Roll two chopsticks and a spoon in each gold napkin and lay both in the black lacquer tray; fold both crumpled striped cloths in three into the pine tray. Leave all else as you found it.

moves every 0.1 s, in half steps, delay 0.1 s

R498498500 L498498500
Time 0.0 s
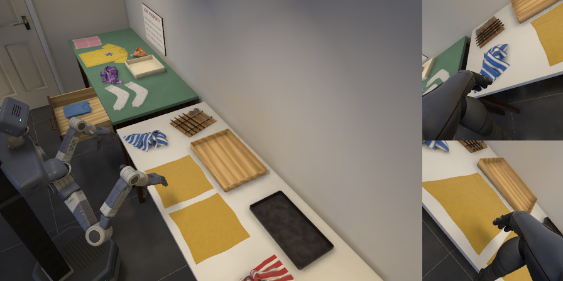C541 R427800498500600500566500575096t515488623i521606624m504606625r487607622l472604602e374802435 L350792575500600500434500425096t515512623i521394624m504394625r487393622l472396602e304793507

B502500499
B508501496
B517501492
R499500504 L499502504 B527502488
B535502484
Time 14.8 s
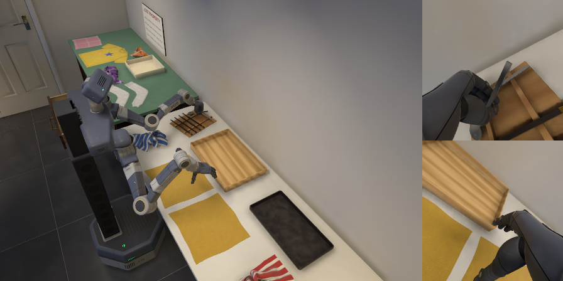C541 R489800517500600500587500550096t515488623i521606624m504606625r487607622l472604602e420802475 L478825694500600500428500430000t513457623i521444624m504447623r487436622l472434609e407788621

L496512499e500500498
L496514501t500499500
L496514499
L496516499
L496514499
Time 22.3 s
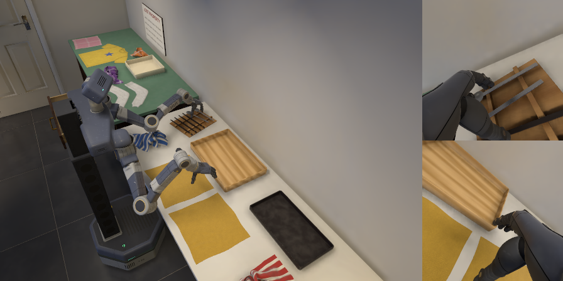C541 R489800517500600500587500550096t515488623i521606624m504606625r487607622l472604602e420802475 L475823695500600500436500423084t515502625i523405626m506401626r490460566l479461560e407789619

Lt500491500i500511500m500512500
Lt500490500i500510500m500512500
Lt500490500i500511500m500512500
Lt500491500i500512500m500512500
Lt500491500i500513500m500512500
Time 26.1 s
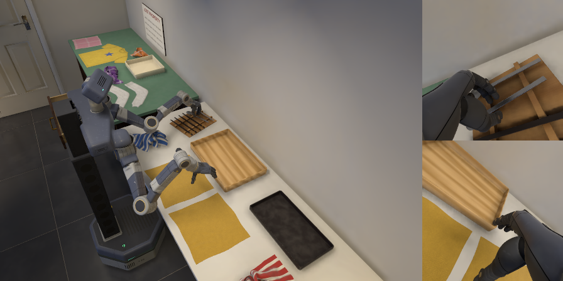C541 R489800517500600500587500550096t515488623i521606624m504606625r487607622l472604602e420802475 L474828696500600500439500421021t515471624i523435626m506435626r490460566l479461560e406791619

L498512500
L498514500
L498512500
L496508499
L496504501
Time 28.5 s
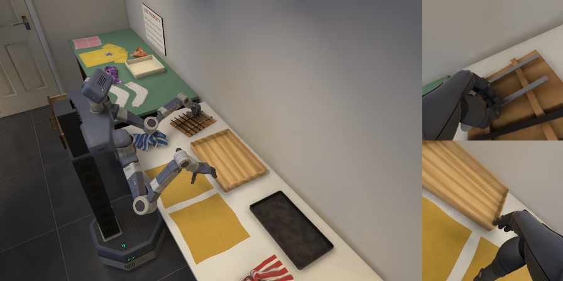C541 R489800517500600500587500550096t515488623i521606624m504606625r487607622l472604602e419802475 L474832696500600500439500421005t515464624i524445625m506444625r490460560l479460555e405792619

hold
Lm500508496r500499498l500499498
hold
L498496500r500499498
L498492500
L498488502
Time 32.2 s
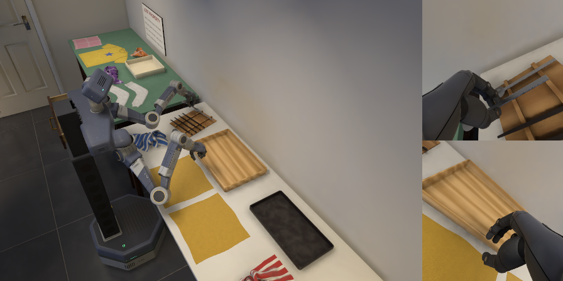C541 R481800559500600500584500555024t515527624i524565626m506566626r490540566l479539560e437799487 L464812704500600500432500427005t515465624i524445625m507444625r490458556l478459552e408785622

R477498589502496498500t500502500i500499500m500499500r500499500l500499500e546482550 L459486517500508500500
R475498585502496500500t500506499i500497500m500497499r500500499l500500499e544480552 L454488521500508500500
R476500581500496500500t499499500i500501500m500501500r500500501l500500501e541482558 L452488522500508500500
R476500579500496500500i500501500l500501500e536484561 L450488522500508500500
R476500579500496500500e534482563 L450488522500510500500
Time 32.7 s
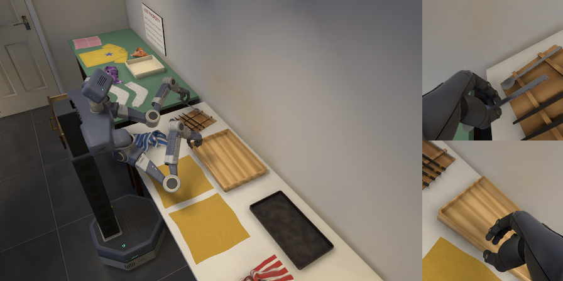C541 R475800583500600500582500558018t515531624i524563625m506563625r490540566l479539560e450794501 L452809709500600500427500432005t516465624i524445625m507444625r489457556l478458551e408783624

R474502583500496500500 L450490520500510500500
R473504587500496500500l500499500 L450492520500508500500
R473504587502496498500 L450492520500508500500
R471504586502494498500 L452492518500508500500
R471506586e512484575 L459492515500506500500
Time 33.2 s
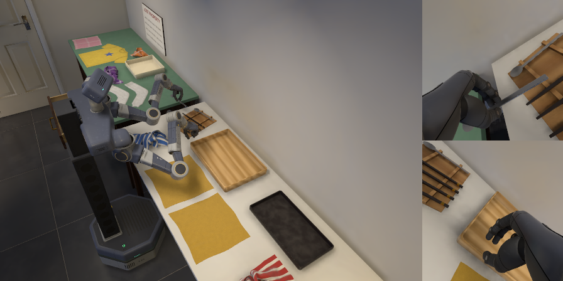C541 R469802606500600500579500561020t515529624i524564625m506564625r490540566l478539560e458790521 L439807714500600500421500438005t516465624i524445625m507444625r489457556l478458551e408783629

R471508586500496500500e510478575 L463494514500506500500
R471508584500494500500 L468496511498506500500
R472510580 L476496508
R475510577502496498500 L483496505500502500500
R475510573502496498500 L489496502
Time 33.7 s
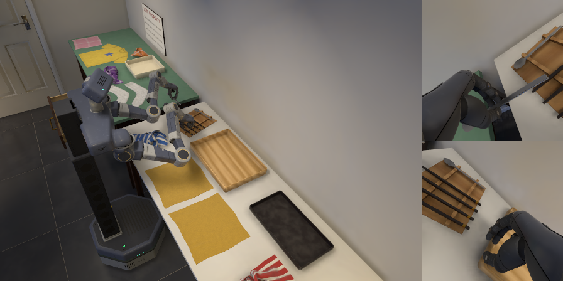C541 R461804629500600499577501564020t515529624i524564625m506564625r490540566l478539560e459786541 L432806718500600499419500442005t516465624i524445625m507444625r489457556l478458551e408782634

R477510565500496500500
R478510557502496500500e490488545 L498498498
R481512550
R484514544502498500500
R485516540500496500500
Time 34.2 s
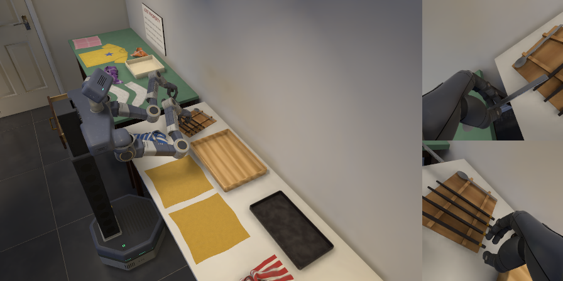C541 R456808646500600500575500567020t515529624i524564625m506564625r490540566l478539560e457783556 L431805718500600500418500442005t516465624i524445625m507444625r489457556l478458551e408782635

R486520536
R486524534500498498500
R486528532
R487532530502498500500
R487532528
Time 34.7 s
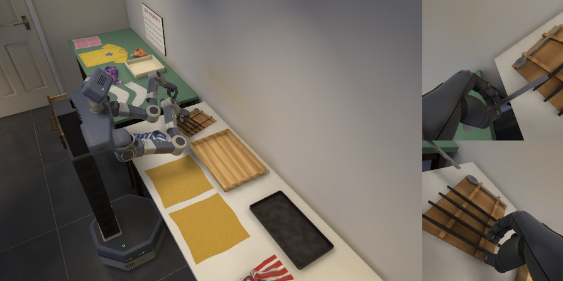C541 R453814656500600500573500568020t515529624i524564625m506564625r490540566l478539560e453785564 L431806718500600500418500442005t516465624i524445625m507444625r489457556l478458551e408782635

R490530525500498500500
R490528521
R491526517
R494522513
R494514509502498500500
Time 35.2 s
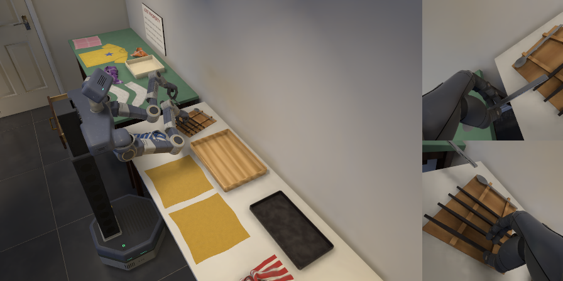C541 R450823662500600499572500569020t515529624i524564625m506564625r490540566l478539560e449787568 L431806718500600500418500442005t516465624i524445625m507444625r489457556l478458551e408782635

R497506504e502494502
Re502494500
hold
hold
hold
hold
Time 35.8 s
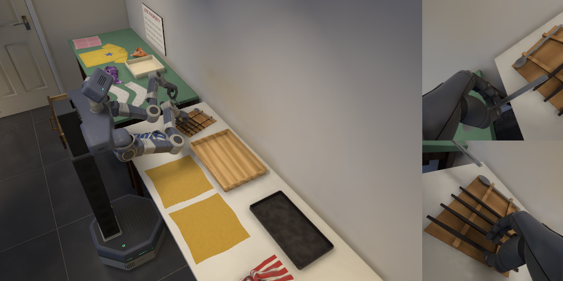C541 R450824664500600500572500570020t515529624i524564625m506564625r490540566l478539560e448787569 L431806718500600500418500442005t516465624i524445625m507444625r489457556l478458551e408782635

hold
R497498495 L499498496
hold
R499498496
hold
L500498498
Rt500496500i500504500m500504500
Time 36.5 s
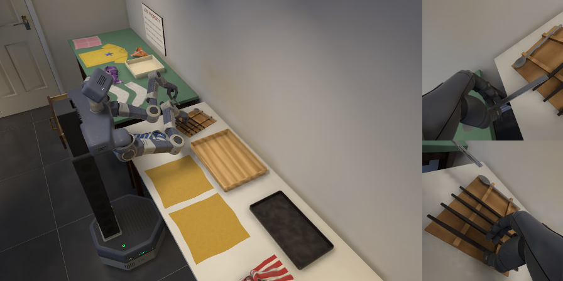C541 R450824663500600500572500570020t515529624i524564625m506564625r490540566l478539560e449788569 L431806718500600500418500442005t516465624i524445625m507444625r489457556l478458551e408782635

R500498500t500488500i500512500m500512500
R502498500t500483500i500517500m500517500
R502500500
R504502503
R506502503
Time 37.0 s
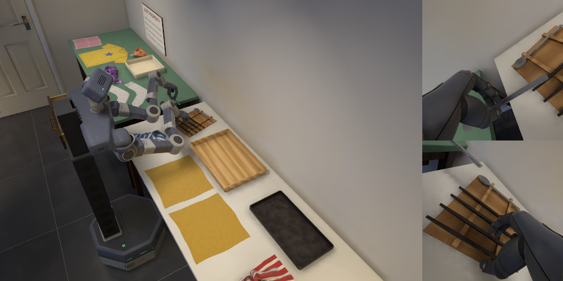C541 R450824664500600500572500570054t515513624i524581625m506581625r490540566l478539560e448787569 L431806718500600500418500442005t516465624i524445625m507444625r489457556l478458551e408782635

R505502505
R505502505
R505504505
R506504503
R506504503
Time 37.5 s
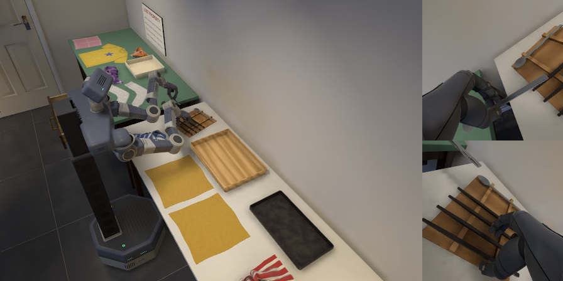C541 R452825666500600500572500570056t515511624i524582625m506582625r490540566l478539560e448787570 L431806718500600500418500442005t516465624i524445625m507444625r489457556l478458551e408782635

R504504503
R502506500
R500510498
R500512498
R500514498
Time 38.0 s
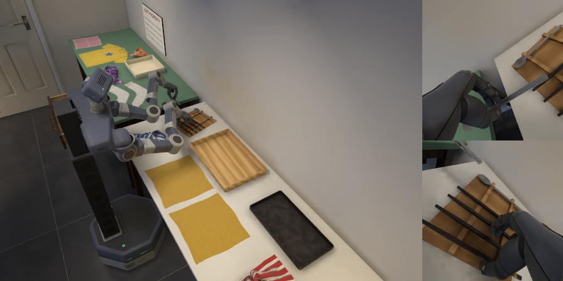C541 R453828666500600500572500570056t515511624i524582625m506582625r490540566l478539560e447788570 L431806718500600500418500442005t516465624i524445625m507444625r489457556l478458551e408782635

R498516498
R498514498
R498508498
R498504498
hold
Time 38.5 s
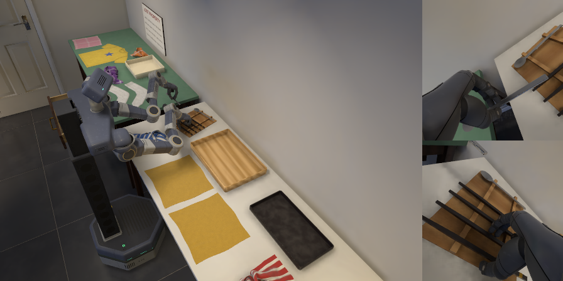C541 R453831666500600500572500570056t515511624i524582625m506582625r490540566l478539560e447790570 L431806718500600500418500442005t516465624i524445625m507444625r489457556l478458551e408782635

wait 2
Rt500506500i500495500m500495500
hold
Rt500506500i500495500m500495500 Lt502483494i498508497m499507497
Rt500504500i500495500m500495500
Rt500504500i500495500m500495500
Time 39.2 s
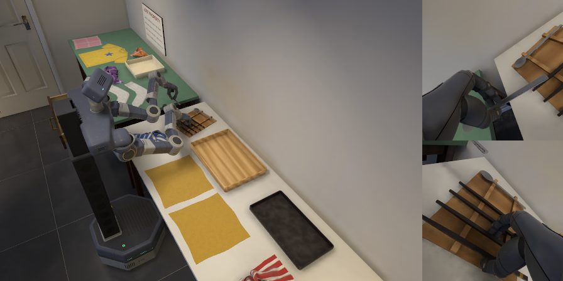C541 R453831666500600500572500570046t515517624i524577625m506577625r490540566l478539560e447790570 L431806718500600500418500442005t516465624i524445625m507444625r489457556l478458551e408782635

Ri500495500m500495500
Rt500503500i500495500m500495500
Rt500504500i500495500m500495500
Ri500495500m500495500
Rt500504500i500495500m500495500
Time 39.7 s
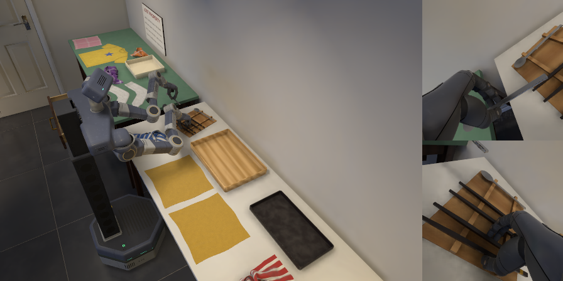C541 R453831666500600500572500570033t515522624i524569625m506569625r490540566l478539560e447790570 L431806718500600500418500442005t516464624i524445625m507444625r489457556l478458551e408782635

Rt500504500i500495500m500495500
Rt500504500i500495500m500495500
Rt500504500i500495500m500495500
Rt500504500i500495500m500495500
Rt500505500i500495500m500495500
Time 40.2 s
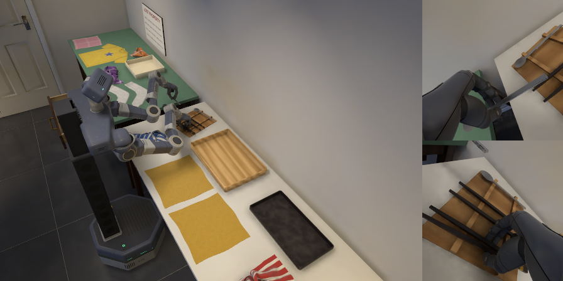C541 R453831666500600500572500570020t515527624i524562626m506562625r490540566l478539560e447790570 L431806718500600500418500442005t516464624i524445625m507444625r489457556l478458551e408782635

Rt500505500i500494500m500495500
Rt500499500i500494500m501500500
Rt500504499i499498499m500499499r500500499
Rt501510497i499497498m500497498r500500497l501501498
Rt502517495i499496497m499494497l501501497
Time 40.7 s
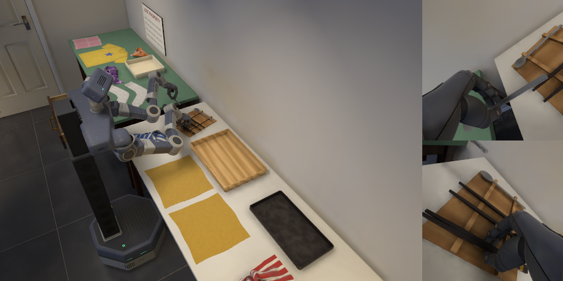C541 R453831666500600500572500570014t515528625i524556626m506558625r490540566l478539560e447790570 L431806718500600500418500442005t516464624i524445625m507444625r489457556l478458551e408782635

Ri499494497r500500497
Ri498493497m500493497r500500497l501500497
Rm500493497r500500497
Rr500500497l500500498
Rr500500497l500500498
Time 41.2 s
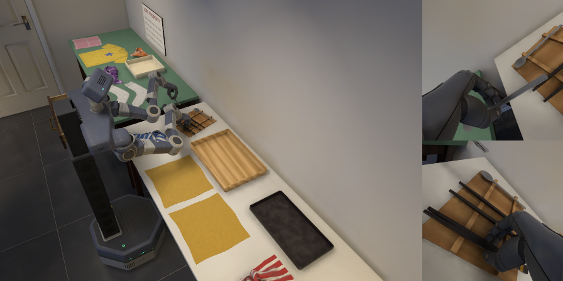C541 R453831666500600500572500570012t515531624i523557625m506558625r490540561l479540555e447790570 L431806718500600500418500442005t516464624i524445625m507444625r489457556l478458551e408782635

Rt501514496l500500498
Rr500501497l500501498
Rl500501498
hold
Rr499501499l500501499
Rl500501499
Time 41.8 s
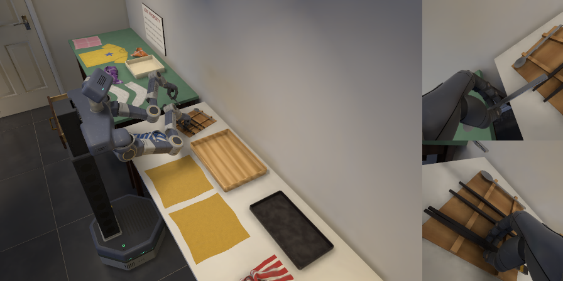C541 R453831666500600500572500570012t515531624i523557625m506557625r490541557l478541551e447790570 L431806718500600500418500442005t516464624i524445625m507444625r489457556l478458551e408782635

Rr500501499
Ri499493498r500502499
hold
hold
Lt501483494m499508496
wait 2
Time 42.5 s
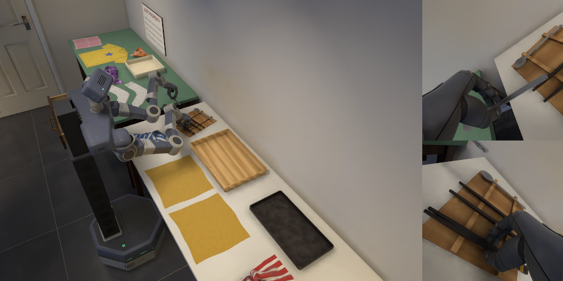C541 R453831666500600500572500570012t515531624i523557625m506557625r490543556l478542551e447790570 L431806718500600500418500442005t516464624i524445625m507444625r489457556l478458551e408782635

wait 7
Rt500514496
hold
hold
Rt501514496
hold
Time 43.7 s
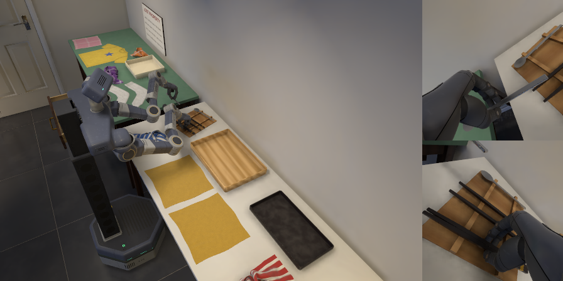C541 R453831666500600500572500570012t514531624i523557625m506558625r490543556l478542551e447790570 L431806718500600500418500442005t515464624i524445625m507444625r489457556l478458551e408782635

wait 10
Rt502514496
hold
hold
Rt501514496
hold
hold
hold
hold
R500494498
R500490498
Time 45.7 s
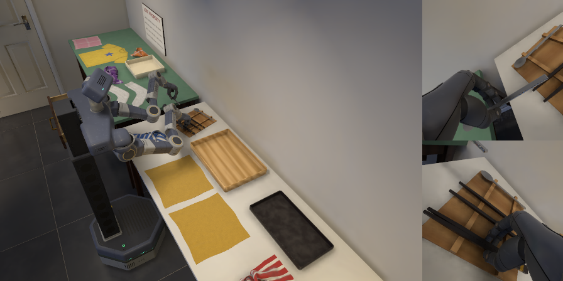C541 R453831666500600500572500570012t515531624i523557625m506557625r490543556l478542551e447790570 L431806718500600500418500442005t515464624i524445625m507444625r489457556l478458551e408782635

R498484498
R498480498
R498476498
R498476498
R498478498
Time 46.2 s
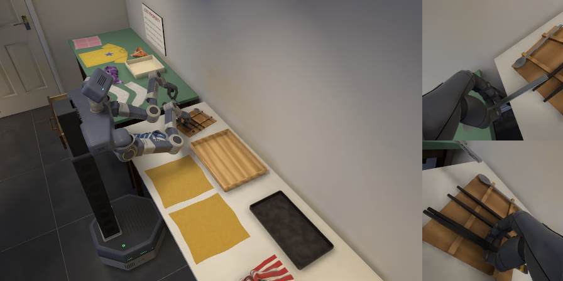C541 R453827666500600500572500570012t515531624i523557625m506557625r490543556l478542551e447789570 L431806718500600500418500442005t515464624i524445625m507444625r489457556l478458551e408782635

R498480498e506486503
R499482492
R501484484500502500500
R498486473500504500500 L495498493
R496486465500506500500 L492498486500502500500
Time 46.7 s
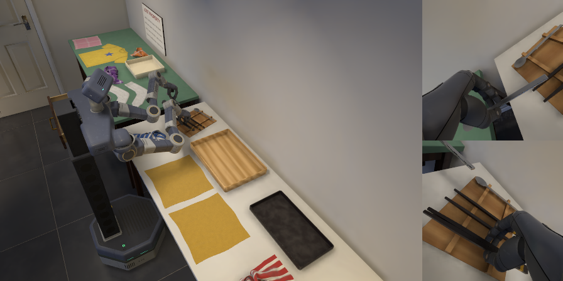C541 R453822664500600500572500569012t515531624i523557625m506557625r490543556l478542551e449786570 L431806718500600500418500442005t515464624i524445625m507444625r489457556l478458551e408782635

R496486455500508500500 L489500480
R497486447500508500500 L486502473500502500500
R496488438500510500500 L483504467500504500500e500508474
R497488435500510500500 L480506462e501508470
R495488434498510500500 L477506457500504500500
